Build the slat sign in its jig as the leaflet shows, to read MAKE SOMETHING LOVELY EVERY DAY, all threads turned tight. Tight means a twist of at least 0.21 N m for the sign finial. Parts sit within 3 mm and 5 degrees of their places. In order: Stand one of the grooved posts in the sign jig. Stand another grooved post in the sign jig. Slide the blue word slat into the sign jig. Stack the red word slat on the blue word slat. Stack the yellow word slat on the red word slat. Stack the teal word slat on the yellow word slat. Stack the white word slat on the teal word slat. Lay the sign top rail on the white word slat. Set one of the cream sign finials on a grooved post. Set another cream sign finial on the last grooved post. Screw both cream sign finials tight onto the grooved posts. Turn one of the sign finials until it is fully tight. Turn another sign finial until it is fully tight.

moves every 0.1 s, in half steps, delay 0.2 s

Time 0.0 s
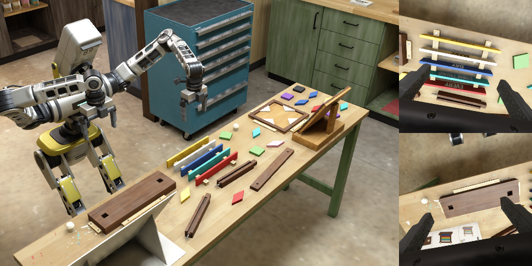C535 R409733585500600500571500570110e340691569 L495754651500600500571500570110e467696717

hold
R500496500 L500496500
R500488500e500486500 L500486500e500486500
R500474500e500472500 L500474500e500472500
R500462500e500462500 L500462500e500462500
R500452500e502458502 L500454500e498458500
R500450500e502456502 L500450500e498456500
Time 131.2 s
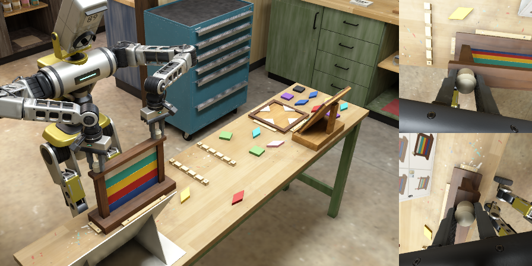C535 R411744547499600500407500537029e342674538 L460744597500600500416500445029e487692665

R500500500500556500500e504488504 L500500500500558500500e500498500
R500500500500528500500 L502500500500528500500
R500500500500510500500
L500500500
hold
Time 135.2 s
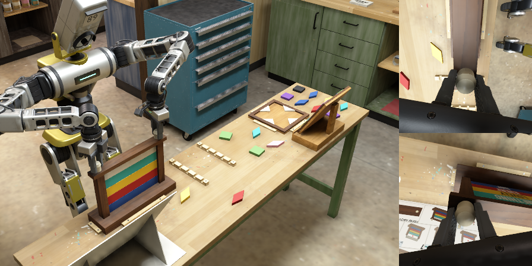C535 R411744547500600500534500594029e340687534 L460745598500600500443500582029e483678665

hold
R500502500500548500500e502490502 L500500500500548500500
R500502500500596500500 L500500500500594500500
R500502500500612500500 L500500500500612500500
R500502500500614500500 L500500500500614500500
R500502500500616500500e502490502 L500500500500616500500e504512500
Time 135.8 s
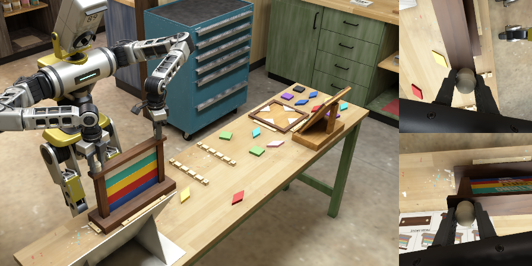C535 R411744547500600500564500577029e340685534 L460745598500600500474500597029e484680665

R500502500500614500500 L500500500500614500500
R500502500500614500500 L500500500500614500500
R500502500500614500500e500490502 L500500500502614500500e502514500
R500502500500614500500 L500500500502614500500
R500502500500616500500 L500500500500616500500e500508496
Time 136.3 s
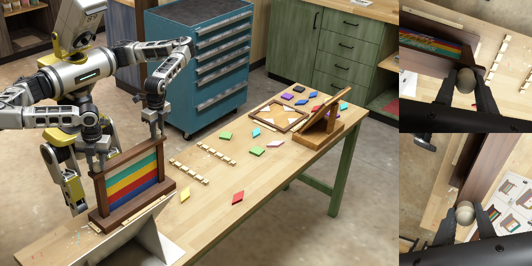C535 R411744547500600500598500481029e341684535 L460745597500600499572500569029e485684665

R502502500500616498500 L502500500500616500500
R502502500500614498500e500488504 L502500500500614500500
R500502498500614500500 L500500500500614500500
R500502498500616500500 L500500500500614500500e500506498
R500502500500616500500 L500500500500616500500
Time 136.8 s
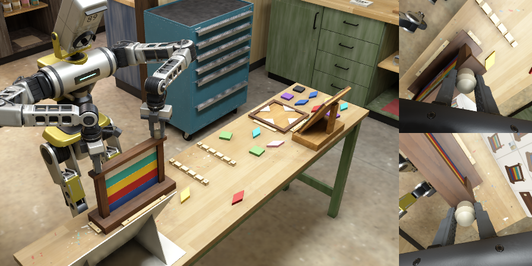C535 R411744547500600500530500405029e341681536 L460745598500600500595500470029e486687665

R500502500500614500500 L500500500500616500500
R500502500500614500500e502486504 L500500500500614500500e502508498
R500502500500614500500 L500500500500614500500
R500502500500614500500 L500500500500614500500
R500502498502616500500e502486504 L500500500500614500500e500506500
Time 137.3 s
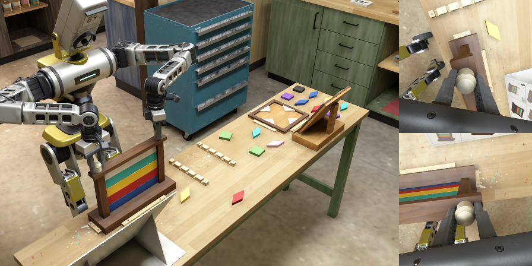C535 R411745547500600500431500428029e341678536 L460745598500600500519500402029e486690665

R500502498500616498500 L500500500500616500500
R500502500500614500500 L500500500500616500500
R500502500500614500500 L500500500500614500500e500502500
R500500500500610500500 L502500498500610500500
R500500500500586500500e503486506 L500500498500586500500
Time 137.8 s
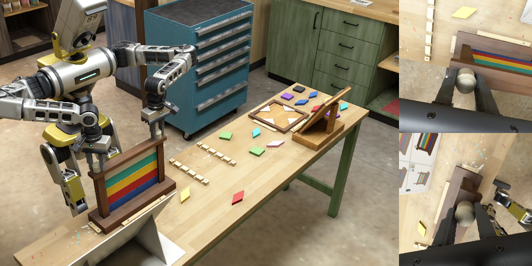C535 R411745547500600500404500526029e342675538 L460745598500600500423500436029e487693665

R502500500500558500500 L500500500500558498500
R500500498500530500500 L500500500500530498500
hold
hold
hold
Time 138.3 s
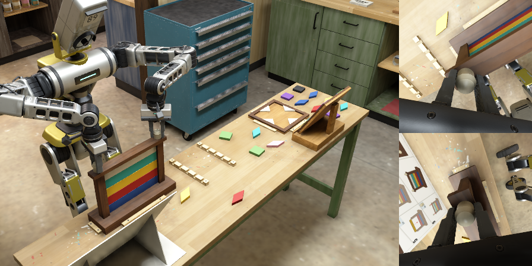C535 R411745547500600500442500581029e342672539 L460745598500600500400500499029e487693664

R502500500500500500514 L500500500500500500514
hold
hold
hold
R500500500500492500500 L500500500500492500500
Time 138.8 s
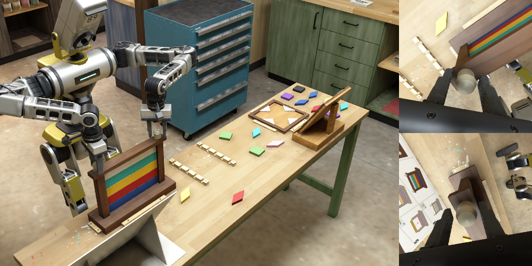C535 R412745547500600500443500582043e342672539 L460745597500600500400500500043e487693664

R500500500500452500500 L500500500500452500500
R500500500500410500500 L500500500500410500500
R498502500500390500500e496512496 L500500500500390500500e500488502
R500500500500386500500 L500500500500386500500
R500500500500384500500 L500500500500386500500
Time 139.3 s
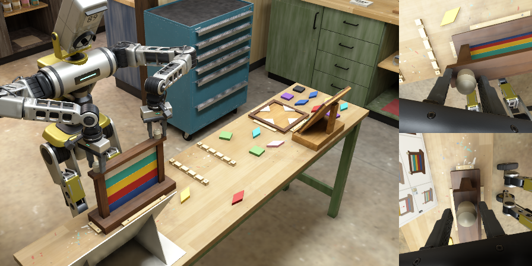C535 R412745547500600500413500548043e342674538 L460745597500600500410500456043e487693664

R500500500500386500500 L500500500500386500500
R500500500500386498500e496510496 L500500500500384498500e498488500
R500500500500386500500 L500500500500384498500
R500500500500386500500 L500500500500386500500
R500502500500386500500 L500500500500386502500e498490500
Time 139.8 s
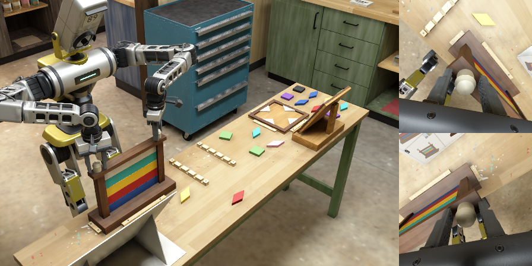C535 R412745547500600500416500446043e341677537 L460745597500600500496500400043e486691665

R500500500500384498500 L500500500500386500500
R498500500500384500500e496508498 L500500500500386500500
R500500500500386500500 L500500500500386500500
R502500500500386500500 L502500500500384500500e498486502
R500500500500386500500 L500500500500384500500
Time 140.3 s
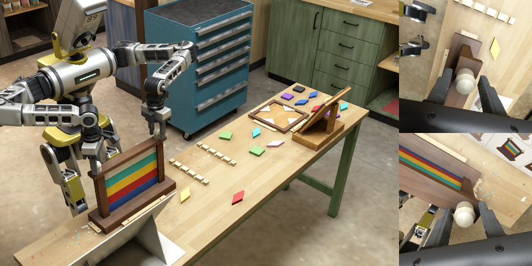C535 R411745547500600500507500400043e341681536 L460745597500600500585500448043e486688665

R498500500500386500500e498508498 L498500500500386500500
R500500500500386500500 L500500500500386500500e496484500
R500500500500386500500 L500500500500386500500
R500500500500386500500e500508498 L500500500500386500500
R500502500500386500500 L500500500500386500500
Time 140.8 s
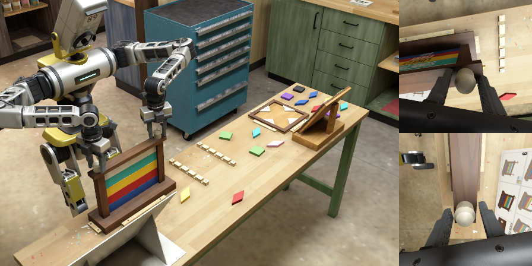C535 R412745547500600500591500458043e341683535 L460745597501600500586499551043e485685665

R500500500500384500500 L500498500498386500500e496484502
R500500500500384500500e500502500 L500500500498386500500
R500500500500386500500 L500500500500386500500
R500500502500390500500 L500500500500390500500
R500500500500414500500 L500500500500414500500e496486500
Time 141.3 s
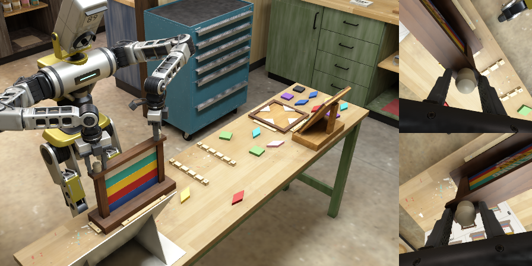C535 R411745547500600500580500560043e341685535 L460745597500600500497500600043e484681665

R500500500500444500477 L500500500500442500477
R500500500500472500500 L500500500500470500500
hold
hold
R500500500500500500500
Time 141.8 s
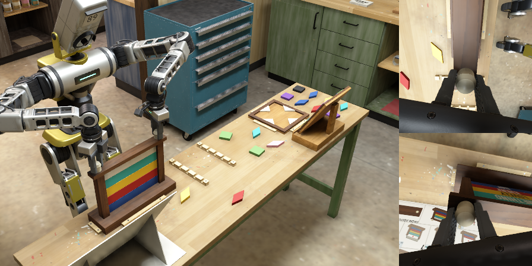C535 R411745547500600500535500594030e341687534 L460745597500600500443500582030e483679665

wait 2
R500500500500548500500 L500500500500548500500
R500500500500596500500e500490502 L500500500500596500500
R500500500500614500500 L500500500500614502500
R500500500500614500500 L500500500500614500500e504514500
R500500500500614500500 L500500500500614500500
